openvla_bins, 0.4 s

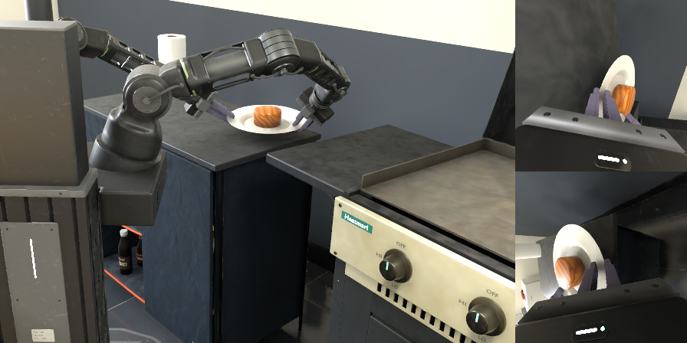R 135 -147 1838, -33 42 84, 63 76 -13, 17. L -96 -181 1898, 73 41 55, 63 -72 -30, 10. Camera 618, 4 -92 -38

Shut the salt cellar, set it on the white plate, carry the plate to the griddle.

130 126 125 128 128 128 0 130 126 125 127 128 129 1
